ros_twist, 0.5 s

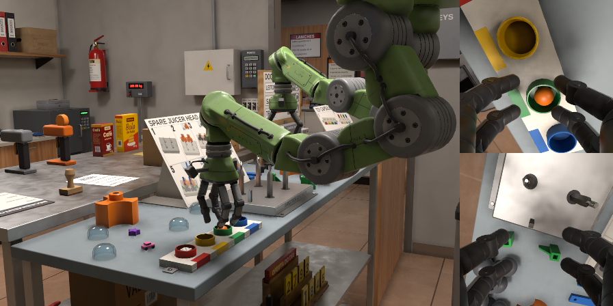R 500 -425 1046, 0 0 -100, 94 34 0, 53, tips 18 -35 147, 18 35 147, -18 35 146, -18 -35 146. L 440 101 918, 0 0 -100, 92 -40 0, 34, tips 19 25 146, 18 -25 147, -18 -25 147, -18 25 146. Base. Camera -114 1048 1241, 48 -86 -15, -88 -48 -2

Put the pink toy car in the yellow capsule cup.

right_twist: {linear: {x: 0.000, y: 0.000, z: 0.000}, angular: {x: 0.00, y: 0.00, z: 0.00}}
right_gripper: {position: 0.054}
right_thumb: {thumb_x: 0.000, thumb_y: 0.000, thumb_z: 0.000}
right_index: {index_x: 0.000, index_y: 0.000, index_z: 0.000}
right_middle: {middle_x: 0.000, middle_y: 0.000, middle_z: 0.000}
right_ring: {ring_x: 0.000, ring_y: 0.000, ring_z: 0.000}
left_twist: {linear: {x: 0.113, y: 0.109, z: 0.090}, angular: {x: 0.00, y: 0.00, z: 0.00}}
left_gripper: {position: 0.018}
left_thumb: {thumb_x: 0.000, thumb_y: -0.010, thumb_z: -0.002}
left_index: {index_x: 0.000, index_y: 0.013, index_z: -0.004}
left_middle: {middle_x: 0.000, middle_y: 0.013, middle_z: -0.004}
left_ring: {ring_x: 0.000, ring_y: -0.013, ring_z: -0.002}
cmd_vel: {linear: {x: 0.000, y: 0.000}, angular: {z: 0.000}}
